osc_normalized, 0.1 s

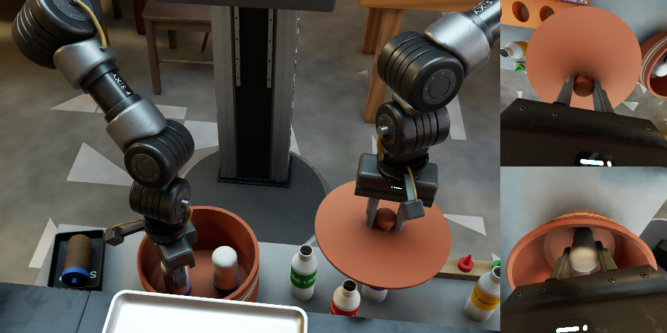R 578 -74 85, 0 0 -100, -84 -54 0, 43. L 545 272 239, 0 0 -100, -11 -99 0, 33. Base. Camera 1115 124 963, -67 -8 -74, -11 99 0

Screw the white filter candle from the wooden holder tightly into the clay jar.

[0.000, 0.000, 0.000, 0.000, 0.000, -0.334, 0.38, 0.000, 0.000, 0.000, 0.000, 0.000, 0.000, 1.00, 0.000, 0.000, 0.000]
